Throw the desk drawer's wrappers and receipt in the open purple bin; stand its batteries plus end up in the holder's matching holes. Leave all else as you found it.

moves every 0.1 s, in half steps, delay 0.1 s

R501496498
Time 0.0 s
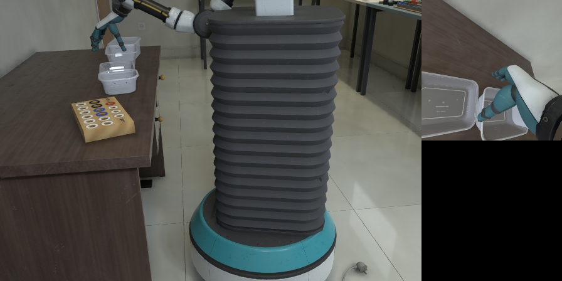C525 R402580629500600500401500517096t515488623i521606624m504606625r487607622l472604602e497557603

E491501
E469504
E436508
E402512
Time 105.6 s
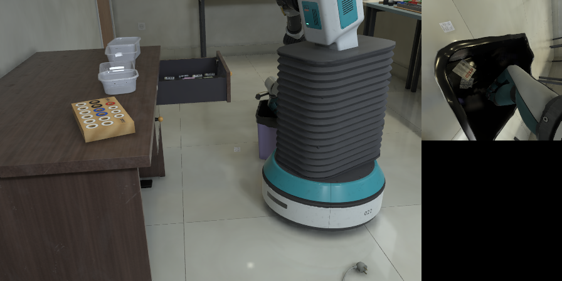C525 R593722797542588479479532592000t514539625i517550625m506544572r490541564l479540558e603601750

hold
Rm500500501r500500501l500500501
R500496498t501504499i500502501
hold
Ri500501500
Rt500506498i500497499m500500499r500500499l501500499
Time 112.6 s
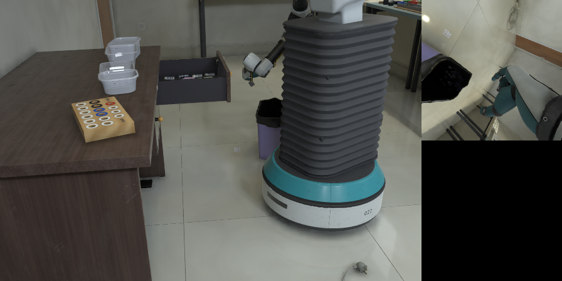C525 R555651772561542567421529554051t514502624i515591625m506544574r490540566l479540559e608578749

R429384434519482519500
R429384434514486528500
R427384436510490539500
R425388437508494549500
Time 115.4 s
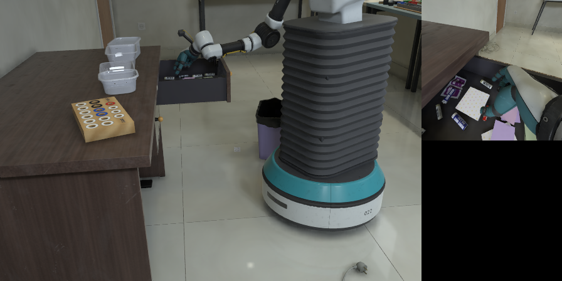C525 R455626718444582491482499598050t514502624i515591625m506544574r490540566l479540559e564589722

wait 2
R461506496
R424516492
R411520489
R428520491
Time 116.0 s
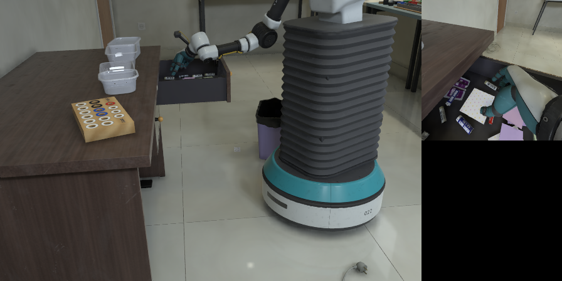C525 R446629718444582491482499598050t514502624i515591625m506544574r490540566l479540559e555587714

R441516495
R448516494
R457516495
R463518494
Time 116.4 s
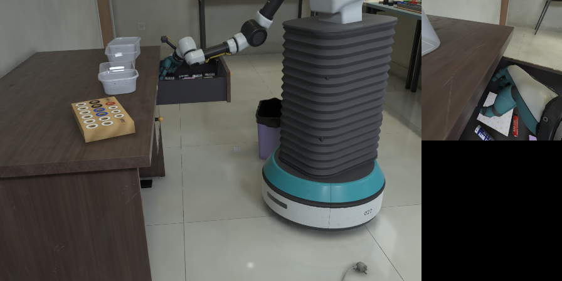C525 R433634716444582491482499598050t514502624i515591625m506544574r490540566l479540559e544582705

R473514496
R481512497
R490508498
R494504499
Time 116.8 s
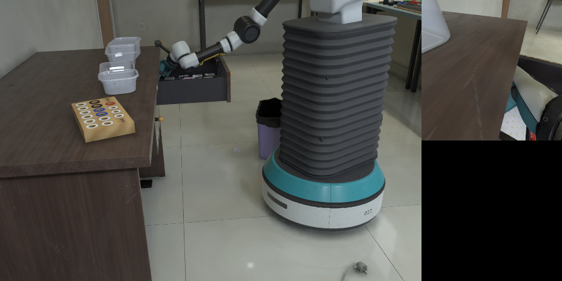C525 R428637716444582491482499598050t514502624i515591625m506544574r490540566l479540559e538578700

R498500498
hold
Rt500501500
hold
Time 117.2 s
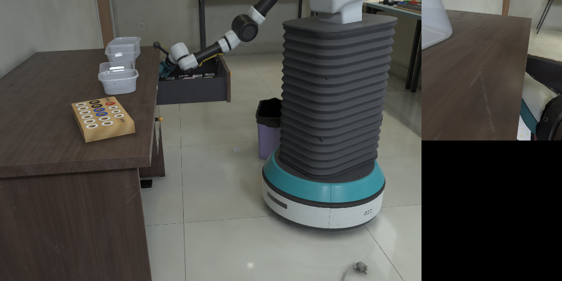C525 R428638715444582490482499598050t515502624i515591625m506544574r490540566l479540559e537577700

Ri500500501
Rt500506500i500492500
Ri500494500
Rt499506500i500495500
Rt499506500i500494500
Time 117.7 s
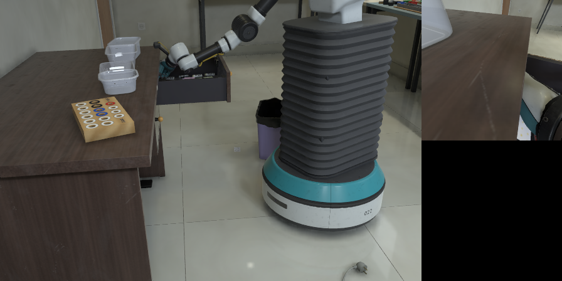C525 R428638715444582490482499598043t516506624i515585625m506544574r490540566l479540559e537577700

Rt499506500
Ri500495500
Rt499505500i500495500
Ri500495500
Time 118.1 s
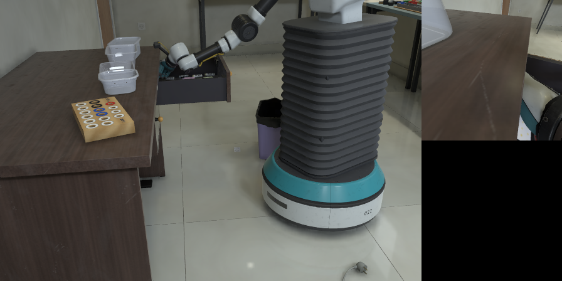C525 R428638715444582490482499598034t516511624i515577625m506544574r490540566l479540559e537577700

Rt499505500i500495500
Ri500495500
Rt499505500i500495500
Rt499505500i500496500
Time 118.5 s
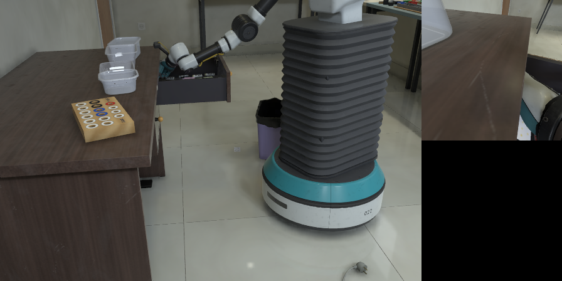C525 R428638715444582490482499598028t516514624i515572625m506544574r490540566l479540559e537577700

Rt499505500i500495500
Rt499505500i500495500
Rt499505500i500495500
Rt499505500i500495500
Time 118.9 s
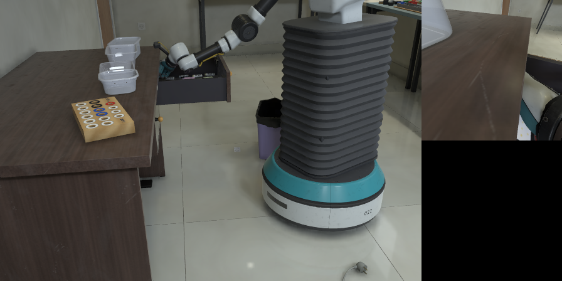C525 R428638715444582490482499598021t516519624i515566625m506544574r490540566l479540559e537577700

Rt498505500i500495500
Rt498505500i500495500
Rt499506500i501495500
Rt499506500i501495500
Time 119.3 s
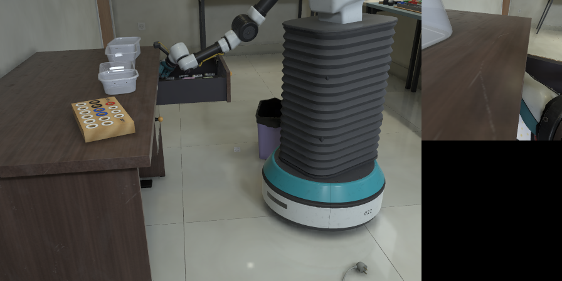C525 R428638715444582490482499598013t516524625i516560626m506544574r490540566l479540559e537577700

Rt499506500i501495500
Rt498506500i500495500
Rt498507500i500495500
Rt498507499i500495499
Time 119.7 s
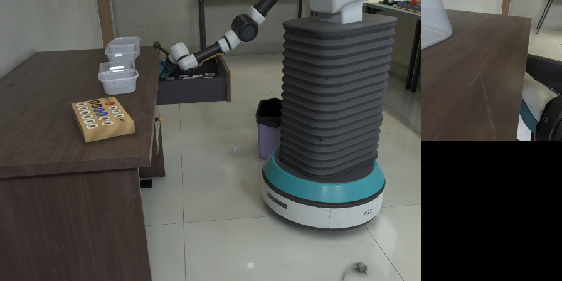C525 R428638715444582490482499598003t517531625i516554626m506544574r490540566l479540559e537577700

Rt498508499i501494499
Rt498507499
Ri500496499
Rt499506500
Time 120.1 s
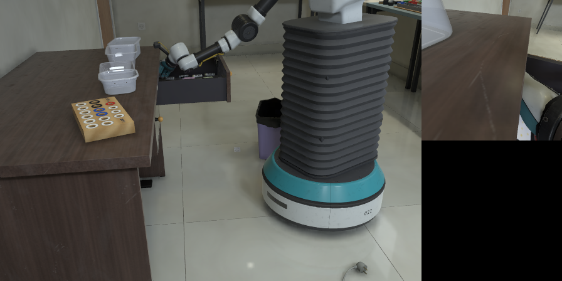C525 R428638715444582490482499598000t516535625i517550625m506544574r490540566l479540559e537577700

Rt499506500i501497499
Rt499508499
Rt499510499
hold
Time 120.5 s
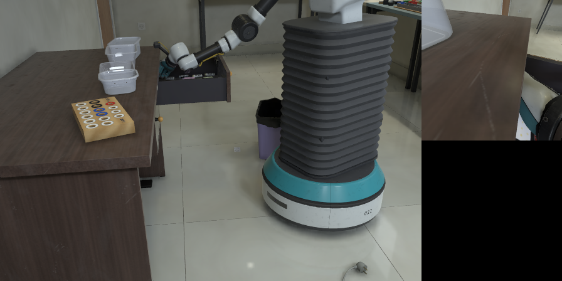C525 R428638715444582490482499598000t517538626i517552626m506544574r490540566l479540559e537577700

Rt499509497i500495498
Rt499513495i501489496m500500497r500501498l500500498
Rt500518494i503484494r500500497
Ri503485494m500500497l501500497
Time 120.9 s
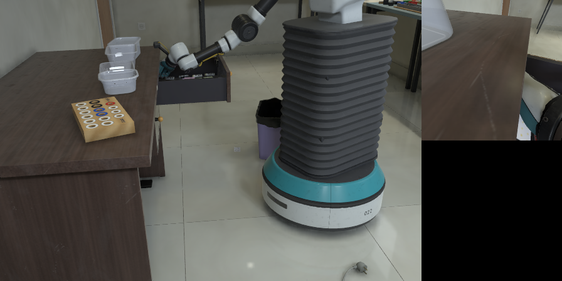C525 R428638715444582490482499598000t517540626i521552626m506544571r490540563l479540557e537577700

Rm500500497r500500497
Rm500500497r500500497l501501498
Rm500500497r500500497l500500498
Rm500500497r500500497l500500498
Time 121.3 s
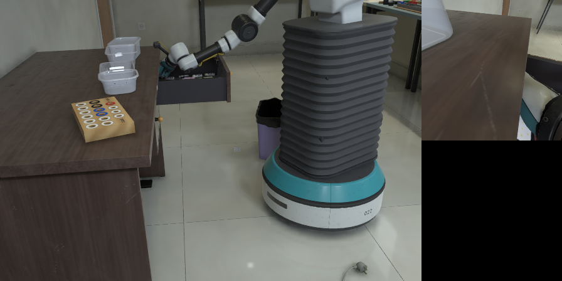C525 R427638715444582490482499598000t516541626i520553626m506544568r491540560l479540554e537577700

Rm500500497l500500498
Rm500500497r499501498l500501498
Rm500500497r499501498l500501498
Rm500501498
